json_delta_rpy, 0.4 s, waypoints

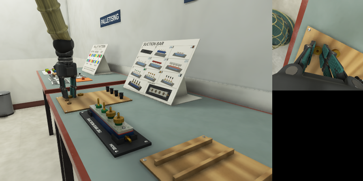R 649 185 806, 0 0 -100, 100 6 0, 24. Camera 422 -679 1019, 57 79 -24, 81 -59 -2

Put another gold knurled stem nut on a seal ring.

{"arm": {"position": {"x": 0.7, "y": -16.5, "z": 58.4}, "rotation": {"roll": 0.0, "pitch": -0.2, "yaw": 10.3}, "grip": 0.00}}
